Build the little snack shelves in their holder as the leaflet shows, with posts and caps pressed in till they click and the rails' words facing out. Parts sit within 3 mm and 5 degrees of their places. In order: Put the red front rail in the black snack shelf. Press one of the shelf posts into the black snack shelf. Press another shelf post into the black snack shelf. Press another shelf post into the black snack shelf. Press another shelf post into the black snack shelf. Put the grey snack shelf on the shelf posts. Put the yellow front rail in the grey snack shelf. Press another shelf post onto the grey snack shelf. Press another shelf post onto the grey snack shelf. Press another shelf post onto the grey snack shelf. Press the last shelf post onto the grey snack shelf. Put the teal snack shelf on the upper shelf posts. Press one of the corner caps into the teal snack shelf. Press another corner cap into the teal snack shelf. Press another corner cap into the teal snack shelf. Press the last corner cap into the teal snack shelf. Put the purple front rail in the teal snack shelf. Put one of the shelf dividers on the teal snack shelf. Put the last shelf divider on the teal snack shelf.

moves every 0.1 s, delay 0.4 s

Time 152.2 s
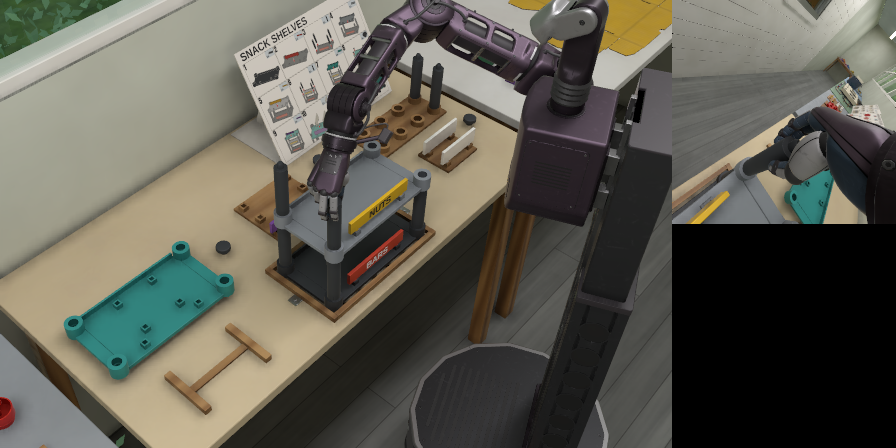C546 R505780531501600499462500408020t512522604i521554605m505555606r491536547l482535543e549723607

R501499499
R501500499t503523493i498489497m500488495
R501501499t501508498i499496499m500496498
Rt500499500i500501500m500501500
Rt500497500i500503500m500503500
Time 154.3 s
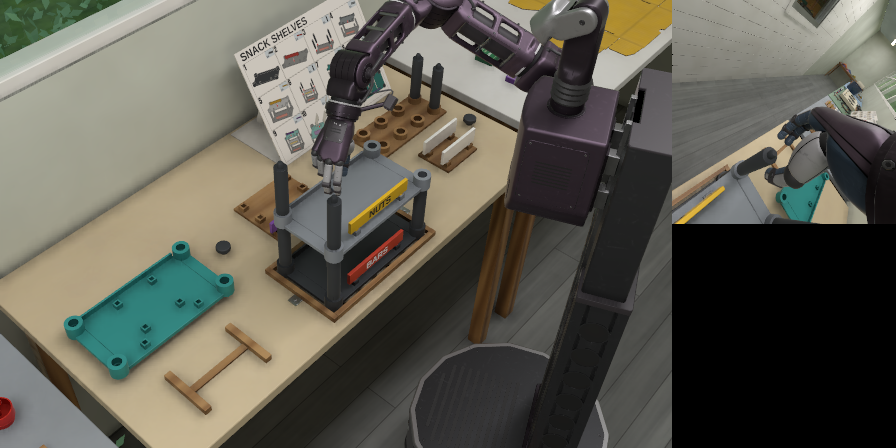C546 R508762535500600499466499406040t512513604i520565605m505566605r491534555l482533549e553716611

R500500499
hold
hold
R501499499499500500500
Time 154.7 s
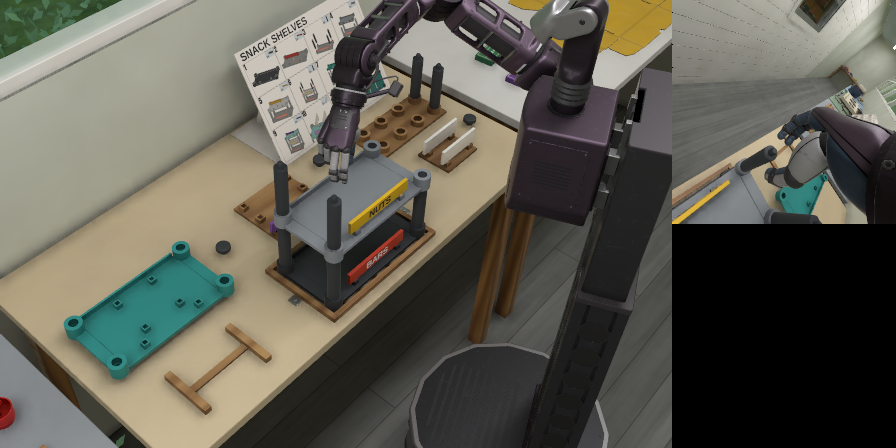C546 R510760536501600499467499405040t512513604i520565605m505566605r491534555l482533550e554715613

R501499499497500499500
R501498499495499499500e496512509
R500498500493499498500
R500497502490499498500e494523516
R499496504488499497500e494529519
R497495508486500497500e495534522
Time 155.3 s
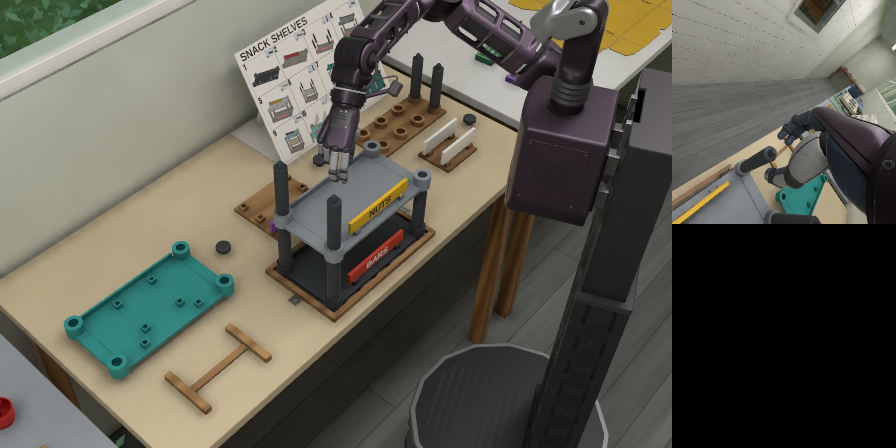C546 R510760536502600497467497406040t512513604i520565605m505566605r491534555l482533550e554717614

R495495512485501496500e496537522
R493496518483502496500e499543525
R490497525482504497500e502547526
R487500533481506497500e507552528
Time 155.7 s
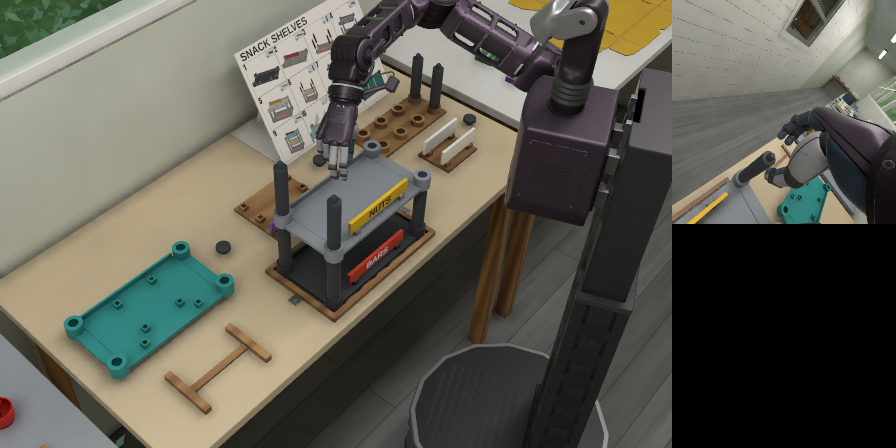C546 R509758537505598483469485406040t512513604i520565605m505566605r491534555l482533550e552727621

R486504540481508497500e511555528
R485510549482511497500e517558527
R485517558483514497500e523559526
R486523567484516496500e531559525
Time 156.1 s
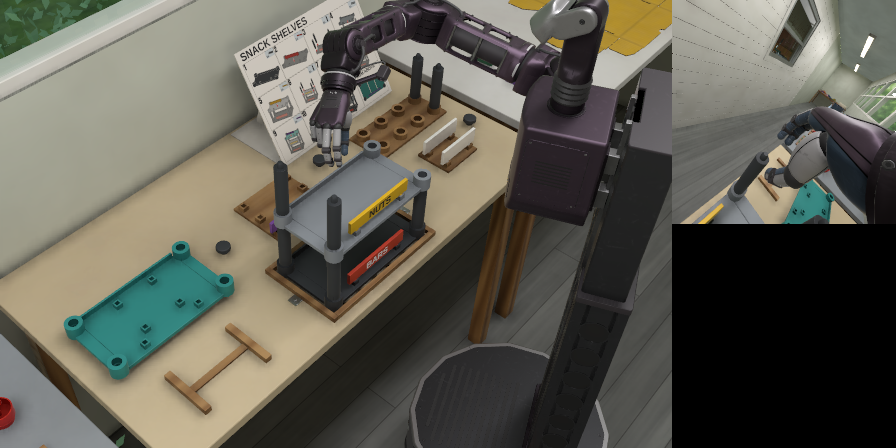C546 R506756545508592460464466413040t512513604i520565605m505566605r491534555l482533550e552745631

R490531574486518496500e538558523
R496540581489521495500e545556521
R504546585492522495500e552550519
R513551588496523494500e557543517
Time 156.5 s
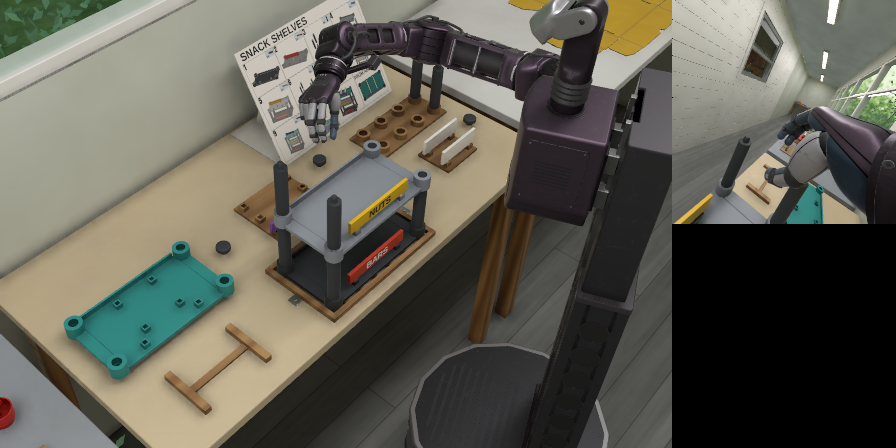C546 R499760565503579438450448431040t512513604i520565605m505566605r491534555l482533550e561768642

R523554589499523493500e561536515
R532555589502524491500e563528513
R541552587505523490500e564519511
R549548583508522489500e563511510
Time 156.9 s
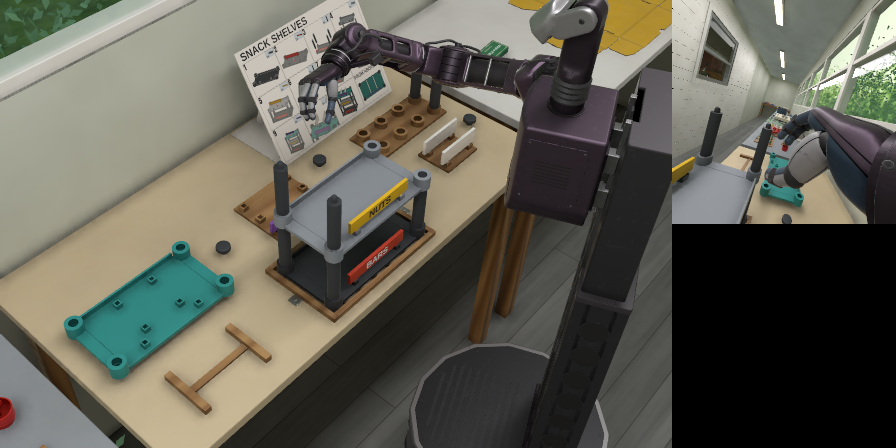C546 R498776597489569428430443456040t512513604i520565605m505566605r491534555l482533550e581788650

R555543579511520489500e562503509
R559535573513518488500e559495508
R559526566514516488500e553488507
R558517560515514487500e547483506
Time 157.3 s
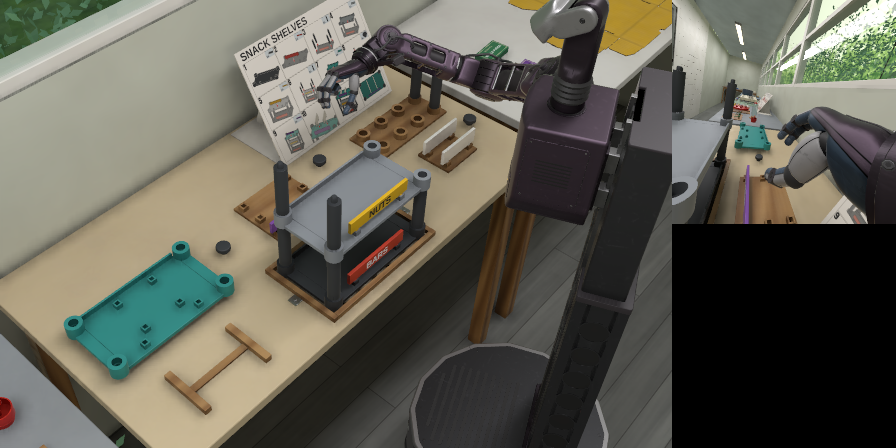C546 R511797633475573436414453480040t512513604i520565605m505566605r491534555l482533550e606797654

R556510553515511487500e541480505
R551503547515509488500e535477505
R545498540515507489500e529476505
R539493535515506489500e524475505
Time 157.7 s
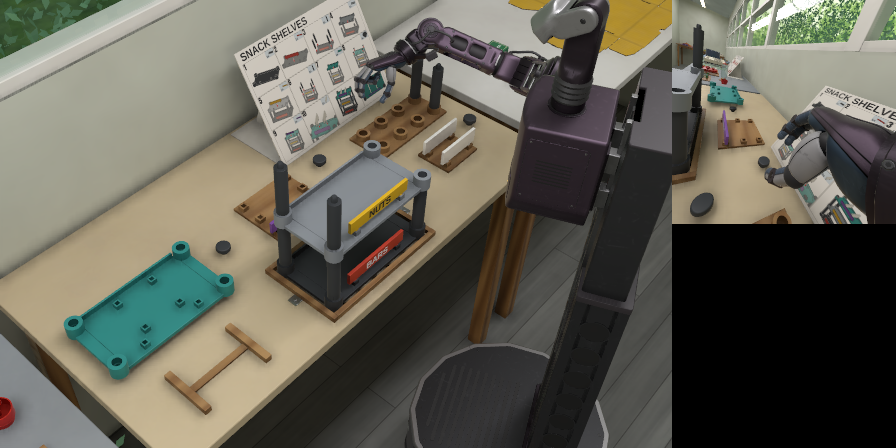C546 R534811662474586456405469497040t512513604i520565605m505566605r491534555l482533550e628793657

R533490529513504490500e518476505
R526489523512503491500e513478505
R520489518510502492500e510480504
R516490515509501493500e507482504
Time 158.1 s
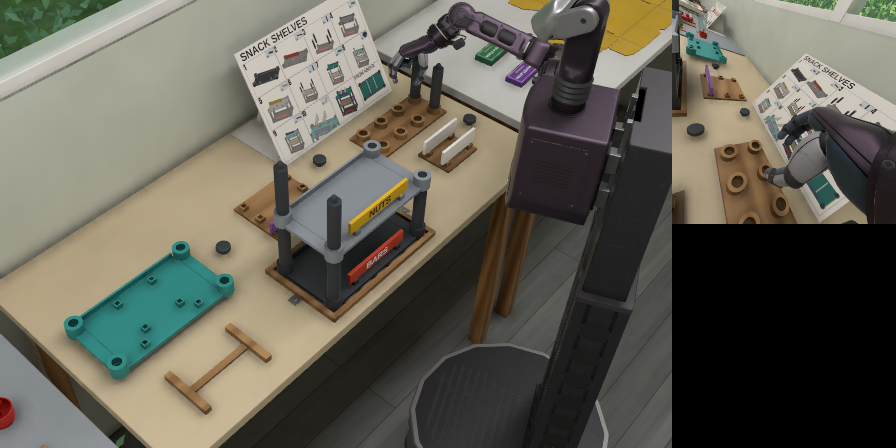C546 R554812681484596477401484504040t512513604i520565605m505566605r491534555l482533550e640784658

R512491512507500494500e505485503
R508493508506500496500e503490502
R505494505504500497500e501492502
hold
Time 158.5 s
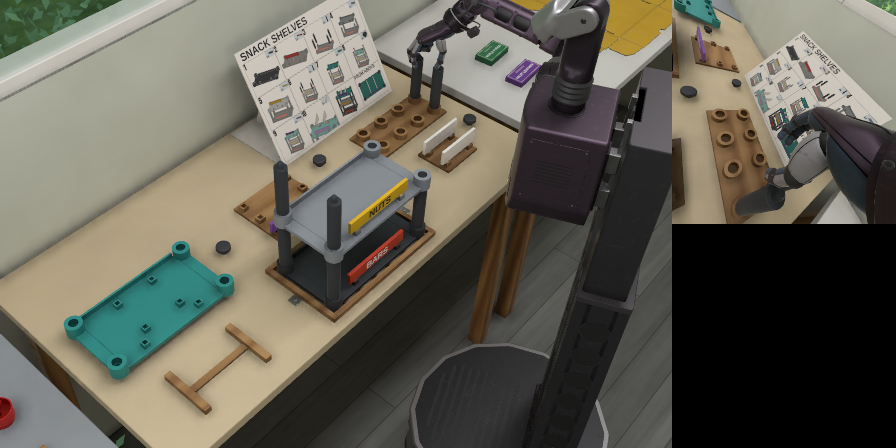C546 R564808691494600493400495506040t512513604i520565605m505566605r491534555l482533550e645777660

R501498500
hold
hold
hold
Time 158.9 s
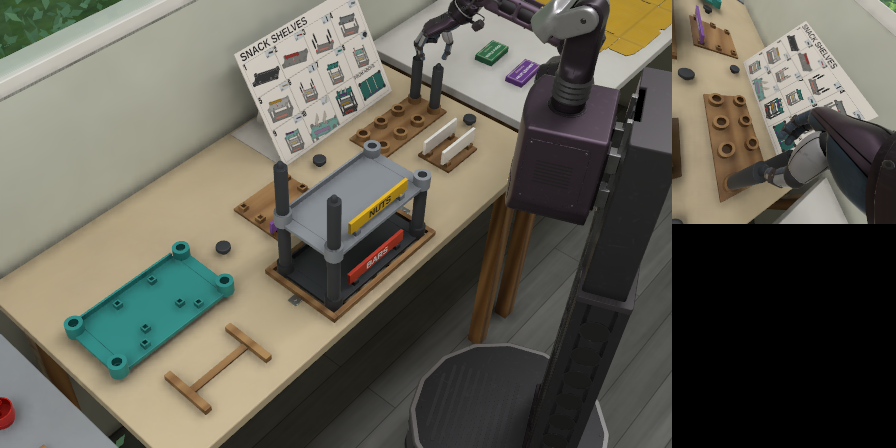C546 R568806695499600500400499506040t512513604i520565605m505566605r491534555l482533550e646773660

hold
hold
R499500499
R498500498
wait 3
R505501499
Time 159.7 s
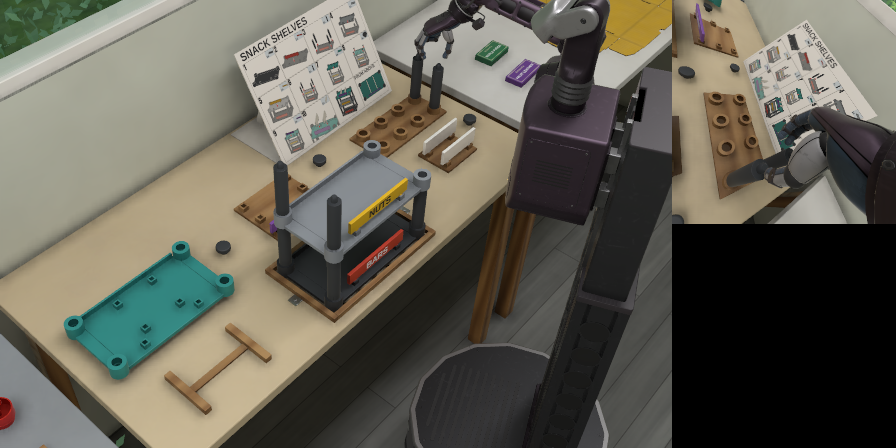C546 R568806695500600499400500506040t512513604i520565605m505566605r491534555l482533550e646773661

R509503500501500500500
R510505500
R508505499e506502497
R504504499e505496499
Re504494500
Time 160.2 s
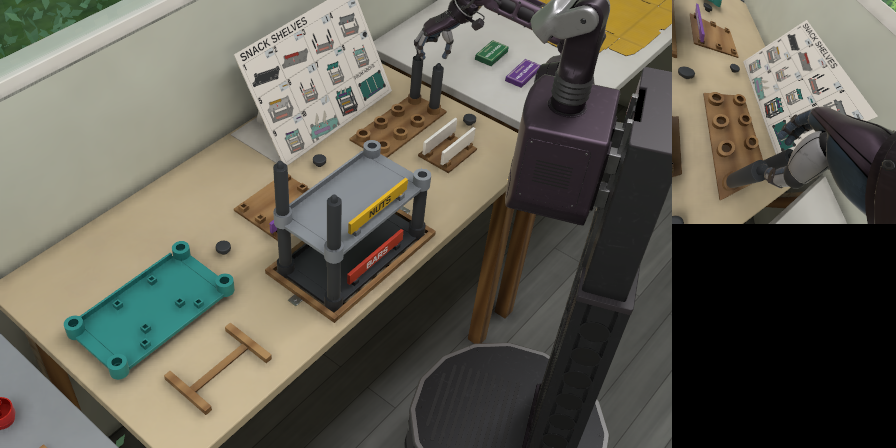C546 R569806695500600500400500506040t512513604i520565605m505566605r491534555l482533550e647775660

R500501499
hold
hold
hold
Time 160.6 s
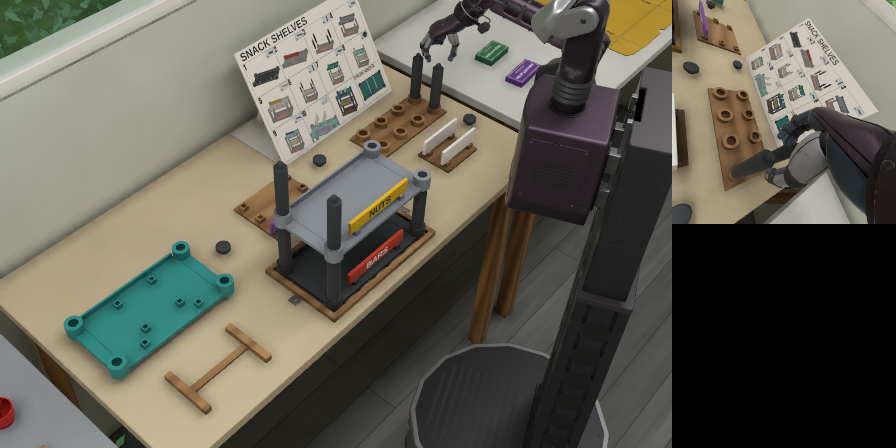C546 R571808695500600500400500506040t512513604i520565605m505566605r491534555l482533550e649774659

R499506499
R499513499
R500522499
R500528498
R500527498
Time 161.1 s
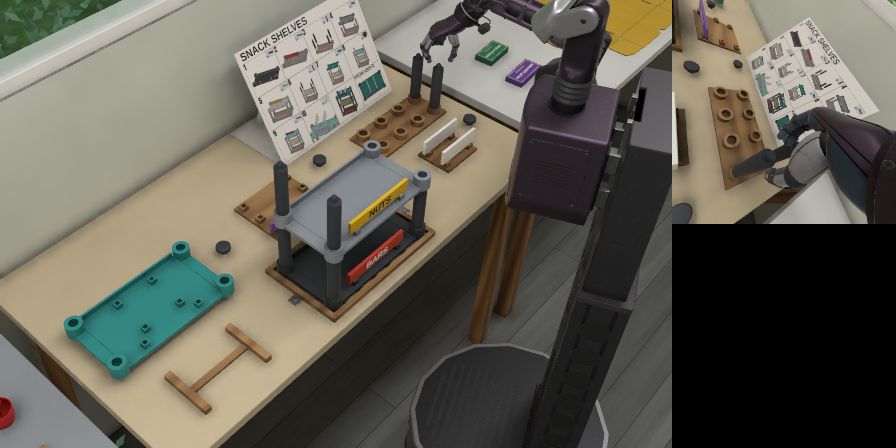C546 R572808695500600500400500506040t512513604i520565605m505566605r491534555l482533550e649775659

R499520499
R499510499
hold
R500500499
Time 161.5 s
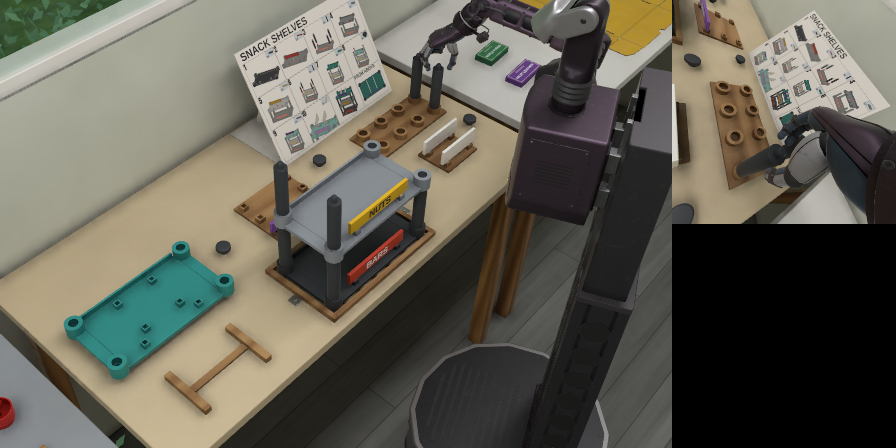C546 R571818695500600500400500506040t512513604i520565605m505566605r491534555l482533550e649777658

Rt500506500i500494500m500494500
Rt500512500i500488500m500488500
Rm500488500
Rt500511500i500490500m500489500
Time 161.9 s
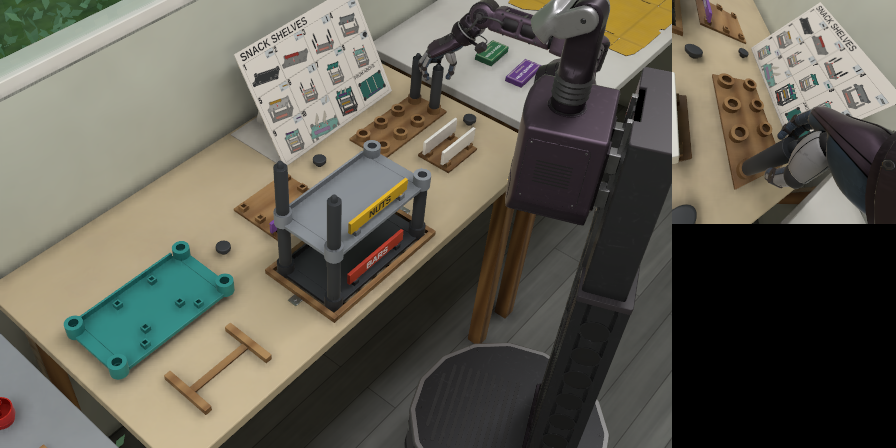C546 R571821695500600500400500506040t512513604i520565605m505566605r491534555l482533550e649778658

R500499499500500499500t501502499i499501500m500500499
Rt501508497i499499499m500499498r500500498l500500499
Rt502514495i498497498m500496497l501500498
Ri499494498r500500497
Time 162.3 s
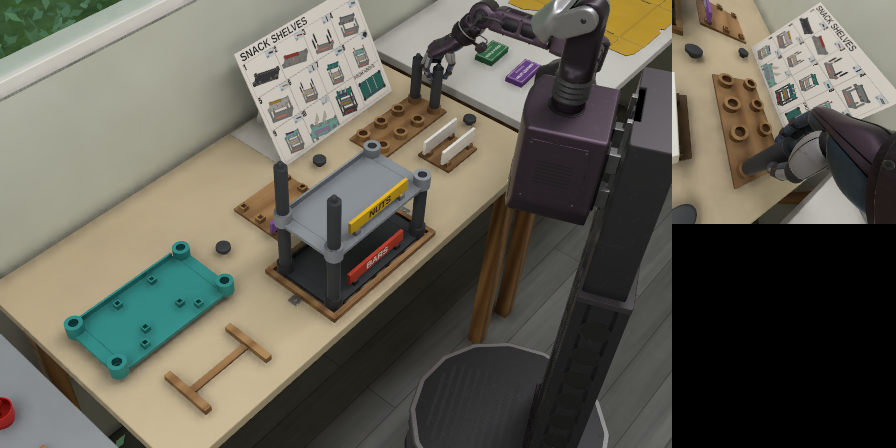C546 R571821695500600500400500506023t512520605i521555605m505556606r491534555l482533550e649778658

R499498499t501513497i499492498m500492498l501501498
R499494499r500500498l501500498
R499489499t500512497r500500498l500500498
R500486499r500500498l500500498
